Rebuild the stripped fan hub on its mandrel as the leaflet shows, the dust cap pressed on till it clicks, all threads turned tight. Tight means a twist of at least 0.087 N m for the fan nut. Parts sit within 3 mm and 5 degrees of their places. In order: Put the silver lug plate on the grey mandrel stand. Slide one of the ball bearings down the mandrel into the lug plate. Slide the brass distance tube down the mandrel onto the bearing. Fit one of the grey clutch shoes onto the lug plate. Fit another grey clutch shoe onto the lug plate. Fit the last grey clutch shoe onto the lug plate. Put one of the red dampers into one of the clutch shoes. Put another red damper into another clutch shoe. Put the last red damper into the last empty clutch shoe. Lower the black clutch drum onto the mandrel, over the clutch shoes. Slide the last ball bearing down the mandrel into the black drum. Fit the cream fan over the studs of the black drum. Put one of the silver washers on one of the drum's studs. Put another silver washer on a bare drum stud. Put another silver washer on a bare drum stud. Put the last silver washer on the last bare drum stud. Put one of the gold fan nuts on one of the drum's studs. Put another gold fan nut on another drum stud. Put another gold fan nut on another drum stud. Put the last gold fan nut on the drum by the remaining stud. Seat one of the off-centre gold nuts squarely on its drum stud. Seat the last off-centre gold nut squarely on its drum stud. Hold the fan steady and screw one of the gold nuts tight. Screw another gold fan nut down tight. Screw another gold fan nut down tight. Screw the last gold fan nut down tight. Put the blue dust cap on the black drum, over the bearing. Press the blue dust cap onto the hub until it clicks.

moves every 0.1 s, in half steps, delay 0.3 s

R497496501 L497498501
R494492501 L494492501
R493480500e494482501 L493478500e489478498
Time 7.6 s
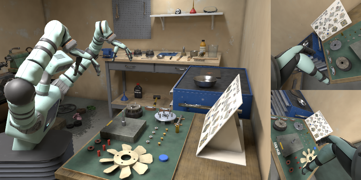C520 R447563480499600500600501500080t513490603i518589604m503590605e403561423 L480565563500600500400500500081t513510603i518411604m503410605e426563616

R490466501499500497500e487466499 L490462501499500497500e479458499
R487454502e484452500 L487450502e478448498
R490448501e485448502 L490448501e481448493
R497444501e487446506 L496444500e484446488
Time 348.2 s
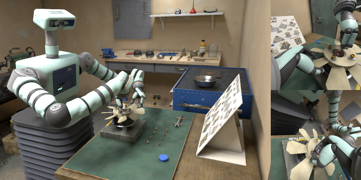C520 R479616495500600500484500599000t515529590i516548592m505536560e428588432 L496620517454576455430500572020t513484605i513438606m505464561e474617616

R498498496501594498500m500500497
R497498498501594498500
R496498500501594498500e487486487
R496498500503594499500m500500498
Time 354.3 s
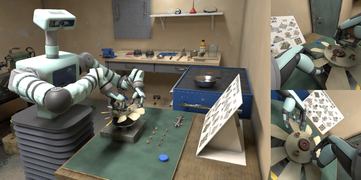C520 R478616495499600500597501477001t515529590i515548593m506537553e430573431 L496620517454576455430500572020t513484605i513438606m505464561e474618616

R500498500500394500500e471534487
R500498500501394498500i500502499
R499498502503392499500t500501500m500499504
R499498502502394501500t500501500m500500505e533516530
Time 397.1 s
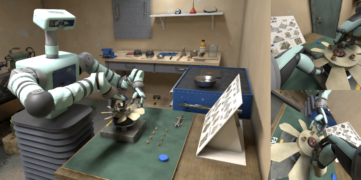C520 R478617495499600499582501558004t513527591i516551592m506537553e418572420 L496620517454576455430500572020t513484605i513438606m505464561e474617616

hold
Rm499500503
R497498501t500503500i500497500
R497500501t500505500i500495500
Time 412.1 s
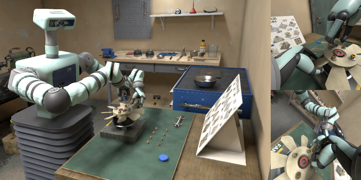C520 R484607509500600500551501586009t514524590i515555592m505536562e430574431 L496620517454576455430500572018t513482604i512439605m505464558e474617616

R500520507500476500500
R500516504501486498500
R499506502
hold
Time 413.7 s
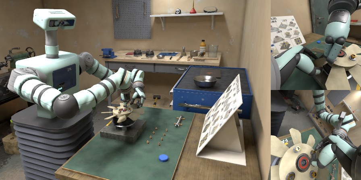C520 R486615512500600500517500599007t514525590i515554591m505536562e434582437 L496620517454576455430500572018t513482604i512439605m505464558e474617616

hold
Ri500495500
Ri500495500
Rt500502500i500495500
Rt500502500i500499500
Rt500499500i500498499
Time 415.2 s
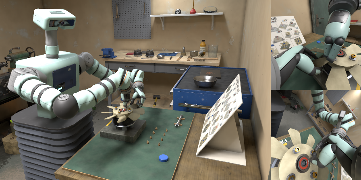C520 R486616512500600500523500597000t515529590i516547592m505536558e434582437 L496620517454576455430500572018t513482604i512439605m505464558e474617616

R497498498501588498500
R496496500501588498500m500501498
R496496500501588498500
R496498500501588498500
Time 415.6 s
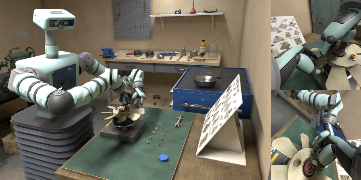C520 R486616512499600499574501567000t515529590i516547592m506536555e431577433 L496620517454576455430500572018t513482604i512439605m505464558e474617616

R494496501500588500500
R494496501500588500500
R496496502499566497500
R496496502498532499500
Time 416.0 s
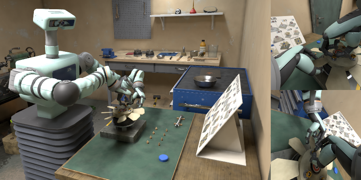C520 R485616511499600500600501506001t515529590i516547592m505537553e436569438 L496620517454576455430500572018t513482604i512439605m505464558e474617616

hold
hold
R497496501498484499500t501504498i501495498
R497496501500464500500t500501499i500498499
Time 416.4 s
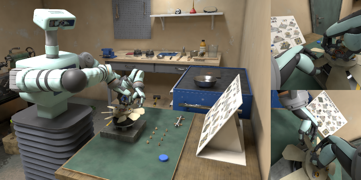C520 R485616511499600500595501467001t514529590i515547592m505537553e442560447 L496620517454576455430500572018t513482604i512439605m505464558e474617616

R497496501500434500500t500499500i500501500
R497496501500406500500i500502500
R498498499500394500500t500498500i500503500
R499498497501392498500t500497500e464554459
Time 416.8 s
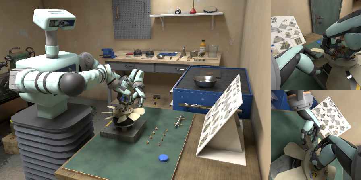C520 R485615512499600500599501487001t515529590i515547592m505537553e440563445 L496620517454576455430500572018t513482604i512439605m505464558e474617616

R500498500503392499500t500499500i500503500m500500501
R500498500502392501500m500499504
R499496502500392500500m500500505
R499496502502394501500m500500505e527530540
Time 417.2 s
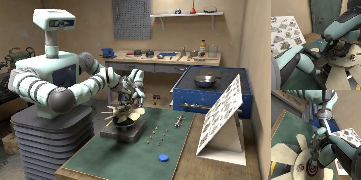C520 R485615512499600499578502562004t515527590i515550592m505537553e432574433 L496620517454576455430500572018t513482604i512439605m505464558e474618616

R498498503502394501500m500500505
R498500503502400501500
R496498502500436500500m500500503
R496496502
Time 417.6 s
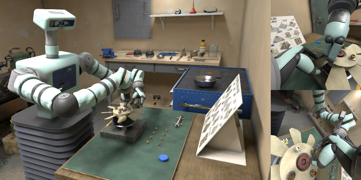C520 R486615512500600499508501600005t515527590i515552592m505537559e434581437 L496620517454576455430500572018t513482604i512439605m505464558e474618616

hold
hold
hold
hold
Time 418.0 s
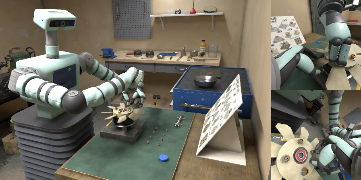C520 R486615512501600500470500595005t515527590i515552592m505537562e440581445 L496620517454576455430500572018t513482604i512439605m505464558e474617616

Rt500504500i500495499
hold
Rt500504500i500495500
Rt500503500i500499500
Rt500499500
Rt501501498i501497498m500500499
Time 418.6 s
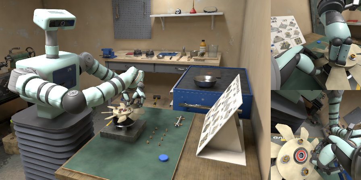C520 R486615512500600500470501595001t515529590i515549591m505537562e440581445 L496620517454576455430500572018t513482604i512439605m505464558e474618616

Rt501504497i501494497m500500497
Rt501502498i501496498
R497498498500502500500t500504498i500495498m500500497
R497498498500508500500i501495498m500500497
R497498498500532500500t500505498i501494497
R498498496500564500500t501506498m500500497
R498498496500586500500
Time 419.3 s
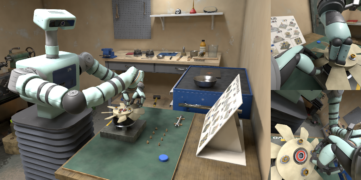C520 R486616512500600500471501596000t515530590i515548591m506537559e440581445 L496620517454576455430500572018t513482604i512439605m505464558e474618616

R498498496501592498500m500500498
R498498496501594498500m500500498
R497498498503594499500e484474476
R496498500503594499500
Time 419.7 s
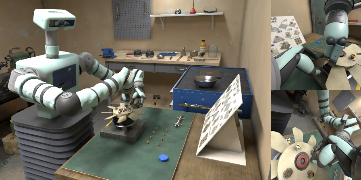C520 R486615512500600498513502599000t514530590i515548592m506537556e435581438 L496620517454576455430500572018t513482604i512439605m505464558e474618616

R496498500501594498500m500501498
R496498500501594498500
R496496500501594498500
R496496502501594498500
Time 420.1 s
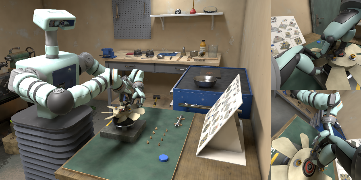C520 R486616512499600499575501566000t515530590i515548592m506537554e432574433 L496620517454576455430500572018t513482604i512439605m505464558e474618616

R496498502500592500500
R497496501498572499500
R499496502498536499500
hold
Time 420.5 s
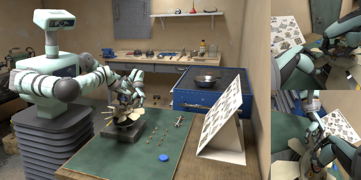C520 R485616511499600501600501500001t514530590i515548592m506538552e438565440 L496620517454576455430500572018t513482604i512439605m505464558e474618616

hold
hold
R497496501498484499500t501503499i501497499
R497496501498464499500t499500500i500499500
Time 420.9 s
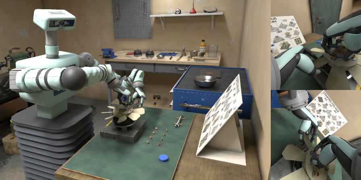C520 R485616511499600501595501467001t514530591i515548592m506538552e442558448 L496620517454576455430500572018t513482604i512439605m505464558e474618616

R497498501500434500500t500499500i500501500
R499498502500408500500t500498500i500502500
R498498499500396500500t500497500i499503500e457564443
R498498499500392500500i499503500m500500502
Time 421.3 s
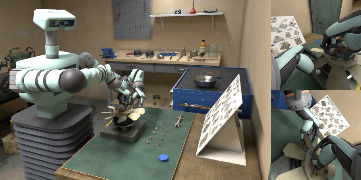C520 R485615511500600500598500480001t514530591i516548592m506538552e440561445 L496620517454576455430500572018t513482604i512439605m505464558e474618616

R498498499502394501500t500499500m500499505
R500498500502394501500m500498506
R500498500502394501500i500501500m500499506
R499496502502394501500m500500505e525536536
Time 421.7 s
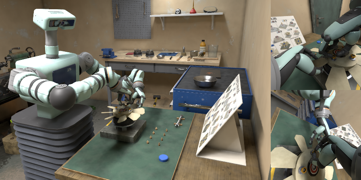C520 R485615512499600498584502554005t514527591i515551592m506538553e433573434 L496620517454576455430500572018t513482604i512439605m505464558e474617616

R498496503502392501500
R498498503502400501500m500500502
R496498502502438501500
hold
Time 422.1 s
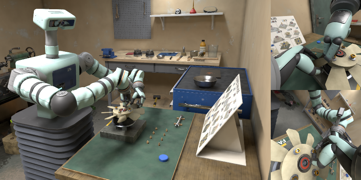C520 R486615512500600499519501598005t514527591i515552592m506536560e434579436 L496620517454576455430500572018t513482604i512439605m505464558e474617616

hold
hold
hold
hold
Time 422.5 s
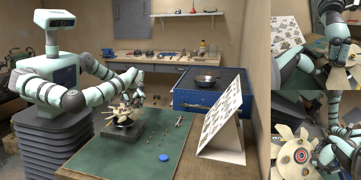C520 R486616512500600500472500596005t514527591i515552592m506536562e440581445 L496620517454576455430500572018t513482604i512439605m505464558e474617616

Rt501505500i501495500m500500501
hold
Ri500495500
Rt500501500i500500499
Rt500500498i500497498m500500499
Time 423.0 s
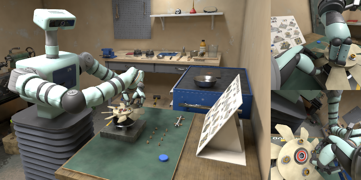C520 R486616512500600500472500596002t514529591i515550592m506536562e440580445 L496620517454576455430500572018t513482604i512439605m505464558e474617616

Rt500502497i501495497m500500498
R497498501500502500500m500500497
R498498499500508500500t500503499
R499498497500530500500t501505499i501495498m500500497
R499498497498564499500t501505498i501494497
R498498496498586499500t500505498m500500497
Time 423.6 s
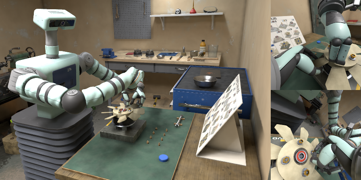C520 R486616512500600500472500596000t515530590i515548592m506536561e440580445 L496620517454576455430500572018t513482604i512439605m505464558e474617616

R498498496501592498500
R497498498503594499500m500500497
R497498498503594499500 Lt499498500i501505499m500499499
R497498498501592498500e497472493
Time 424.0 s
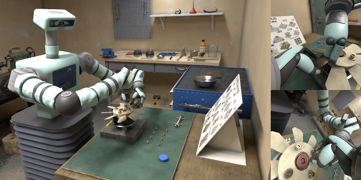C520 R486616512499600498514502599000t515530590i515548592m506536558e435579437 L496620517454576455430500572018t513482604i512439605m505464558e474618616

R496496500501592498500m500501498
R496496500501594498500
R496496500501594498500
R497496501501592498500
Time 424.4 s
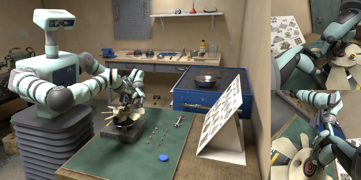C520 R486616512499600499576502565000t515530590i515548592m506536555e432572433 L496620517454576455430500572019t512482604i513439605m505463557e474618616

R496496502501592498500
R497496501498572499500
R497496501498534499500
hold
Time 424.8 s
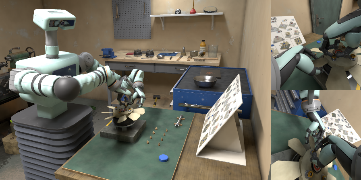C520 R485616511499600501600501500000t515530590i515548592m506537553e438564440 L496620517454576455430500572019t512482604i513439605m505463557e474618616

R497496501498502499500
Rt501504498i501496498
Rt501502499i501497499
R497496501500492500500t500501499i500499499
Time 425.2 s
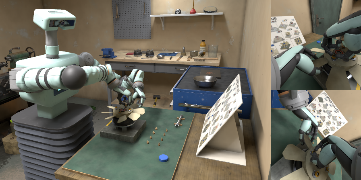C520 R485616511499600501595501468000t514530590i515548592m506537553e442558448 L496620517454576455430500572019t512482604i513439605m505463557e474618616

R497496501500476500500t499500500i499500500
R497496501500450500500t500499500i500501500
R498498499502420501500t500498500i500502500
R498498496500400500500t500497500i499503500
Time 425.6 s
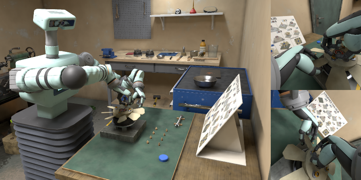C520 R485616511500600500595500470000t514530590i516548592m506537553e442558448 L496620517454576455430500572019t512482604i513439605m505463557e474617616

R498498496500392500500t500498500i499503500m500499504
R498498499502392501500m500499506
R500498500503392499500
R502498501503392499500m499500505e502544508
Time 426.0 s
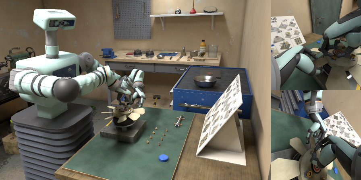C520 R485616512499600499597501525003t514528590i515550592m506537553e435567437 L496620517454576455430500572019t512482604i513439605m505463557e474618616

R501496503502392501500 Lt501497500
R498496503502392501500
R496500502500392500500m500500502
R498498503500416500500
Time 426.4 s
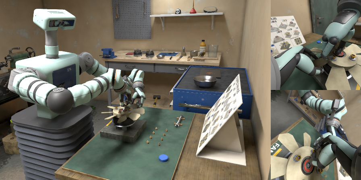C520 R486616511500600499547501588005t514527590i515552592m506536559e432576433 L496620517454576455430500572019t512482604i513439605m505463557e474617616

R498496503502460501500
hold
hold
R497498498
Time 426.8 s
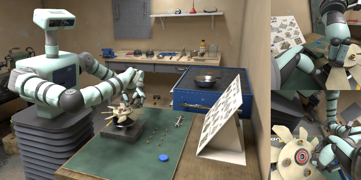C520 R486616512500600500474500596005t514527590i515552592m505536562e439579444 L496620517454576455430500572019t513483604i513439605m505463557e474617616

hold
R497498498
R497498498
hold
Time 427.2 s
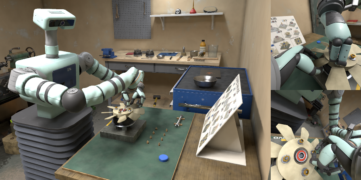C520 R486616512500600500469500595005t514527590i515552592m505536562e440579445 L496620517454576455430500572019t513482604i513439605m505463557e474617616

Lt500496500
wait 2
Rt501504500i501494500 Lt500497499
hold
Lt500498500i500504500
Rt500503500i500500499 Lt500497500i501505500
Rt500499499i500497498 Lt500495499i501507499
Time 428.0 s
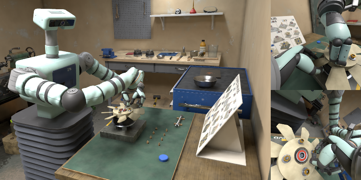C520 R486616512500600500469500595003t514528590i515551592m505536562e440579445 L496620517454576455430500572019t513482605i513439605m505463557e474617616

Rt500501498i501495497m500500499 Lt500496499i501506499m500500499
R498498499498504499500t500501498m500500497 Lt500498500i500504500
R497498498498510499500t500503499i501494498 Lt499500500m500500501
R498498496500530500500i501494497m500500497 Li500503499
R498498496500564500500t501504498i501493497m500500497 Li500503499m500501502
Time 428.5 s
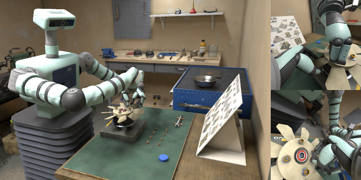C520 R486616512500600500469500595000t515530590i515549592m505536562e440579445 L496620517454576455430500572018t513481604i513439605m505463557e474617616

R498498496500586500500t501505498i501493496 Lm500500502
R498498496501592498500m500500497 Lt500500501i500503500m500500502
R496498495501594498500 Lt500499500
R496498495503594499500m500500497e482472475 Li501504500
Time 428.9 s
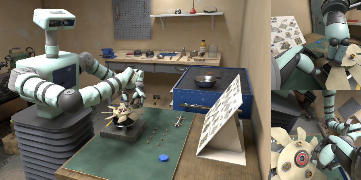C520 R486616512500600499496501600000t515530590i516548592m505536559e437579440 L496620517454576455430500572019t513482604i513438605m505463558e474617616

R497498498503594499500
R497498498501594498500 Li500503500
R496498500501594498500m500501499 Lt501500500i500503499
R496498500501594498500
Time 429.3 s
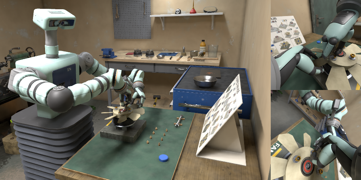C520 R486616512499600499562502579000t515530590i515548592m505536555e431573432 L496620517454576455430500572020t513483605i513438606m505463560e474617616

R496498500501594498500 Lt499500500m500500501
R496498500501594498500 Lt499500500i500502500
R497496501498572499500 Lt499497500i500505500
R497496501498532499500 Lt500496499m500500499
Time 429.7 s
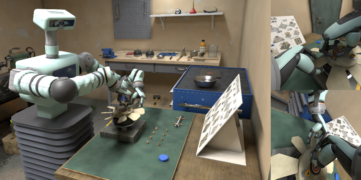C520 R485616511499600500598501518000t515530590i515548592m505537554e436564437 L496620517454576455430500572020t514483604i513438605m505463560e474617616

R496496500498508499500 Lm500500498
hold
R496498500500500500500 Lt500499500
Li500503499
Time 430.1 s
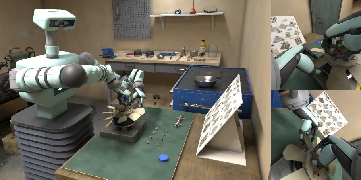C520 R485616511500600500595500468001t515529590i515548592m505537554e441556448 L496620517454576455430500572019t513483604i513439606m505463560e474617616

R497498498500492500500t500503499i500497499 Lt499500500m500500501
R497496498500476500500t500499500i500499500 Li500502499
R497496498500450500500i500501500
R497498498500420500500t500498500i500502500 Lt500498500m500500501
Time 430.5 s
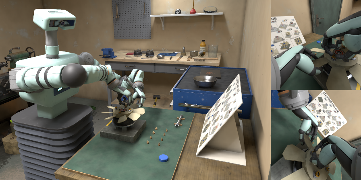C520 R485616511500600500595500469001t515529590i515548592m505537554e442556449 L496620517454576455430500572019t513483604i512439606m505463559e474618616

R497500498500400500500t500497500i500503500 Lt500495500i501505500
R498498499500394500500t500498500 Lm500500499
R498498499500394500500t500499500i500502500 Lm500500498
R500498500503394499500e484542483
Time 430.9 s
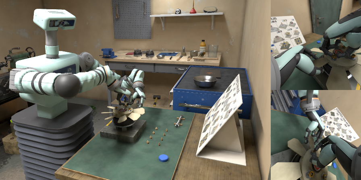C520 R485616511499600499599501515003t515528590i515550592m505537554e437563440 L496620517454576455430500572020t513483604i512439605m505463560e474618616

R502498501503392499500 Lt500497500
R500498500502394501500 Lt500498500i500504499
R499496502502394501500 Lt500499500i500503499
R498498503502394501500 Lm500500501
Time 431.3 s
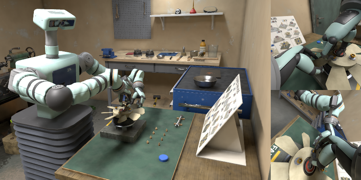C520 R485616511499600498557502582005t515527590i515552592m505537554e431572432 L496620517454576455430500572019t513482604i513439606m505463558e474618616

R496498502500418500500 Lt500499500i500502500
R497496501500460500500m500499504 Lm500500502
R497496501m500499506
Rm500499506 Lm500500502
